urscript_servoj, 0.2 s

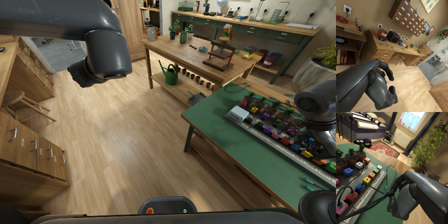R joints 61 128 -73 122 -92 100 -26, 292 -496 143, 11 -8 -99, -78 -62 -4, 0, tips 17 37 108, 24 50 109, 6 44 69, -13 40 61. L joints 138 75 -112 123 -107 104 21, 507 241 344, 90 19 -40, 31 -91 27, 5, tips 17 -31 108, 25 -61 109, 6 -44 75, -13 -40 66. Torso joints 513. Base. Head -1 47. Camera 130 -3 527, 68 -2 -74, -3 -100 0
servoj([1.0638, 2.2287, -1.2744, 2.1326, -1.6105, 1.7527, -0.4597]) # right
rq_move(255) # right
set_thumb([0.017, 0.037, 0.108]) # right
set_index([0.024, 0.050, 0.109]) # right
set_middle([0.006, 0.044, 0.069]) # right
set_ring([-0.013, 0.040, 0.061]) # right
servoj([2.4086, 1.3090, -1.9602, 2.1532, -1.8679, 1.8182, 0.3642]) # left
rq_move(242) # left
set_thumb([0.017, -0.031, 0.108]) # left
set_index([0.025, -0.061, 0.109]) # left
set_middle([0.006, -0.044, 0.075]) # left
set_ring([-0.013, -0.040, 0.066]) # left
set_torso([0.513])
set_base([0.000, 0.000, 0.0000])
set_head([-0.0259, 0.8275])

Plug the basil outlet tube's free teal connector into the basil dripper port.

servoj([1.0639, 2.2036, -1.2641, 2.1282, -1.5951, 1.7801, -0.4085]) # right
set_thumb([0.018, 0.042, 0.105]) # right
set_index([0.024, 0.044, 0.105]) # right
set_middle([0.006, 0.044, 0.066]) # right
set_ring([-0.013, 0.040, 0.059]) # right
servoj([2.4095, 1.3137, -1.9612, 2.1563, -1.8693, 1.8178, 0.3636]) # left
rq_move(243) # left
set_thumb([0.017, -0.032, 0.107]) # left
set_index([0.026, -0.061, 0.109]) # left
set_base([0.000, 0.000, 0.0002])
